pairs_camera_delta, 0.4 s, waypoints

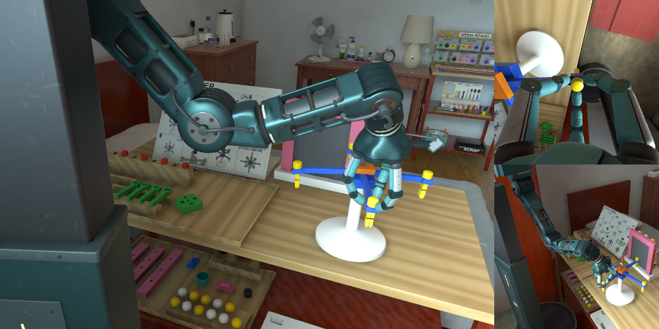R 242 66 728, 1 89 46, -63 37 -69, 26, tips 0 -21 152, 19 11 152, -18 10 152. Base. Camera 1340, 3 -91 -42

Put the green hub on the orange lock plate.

position x=-9 y=-21 z=-3 rotation rx=+0.0 ry=-0.9 rz=-0.4 grip=+4 thumb thumb_x=+0 thumb_y=-1 thumb_z=+0 index index_x=+1 index_y=+1 index_z=+0 middle middle_x=-2 middle_y=+1 middle_z=+0 | base forward=+0 left=+0 turn_left=+0.0
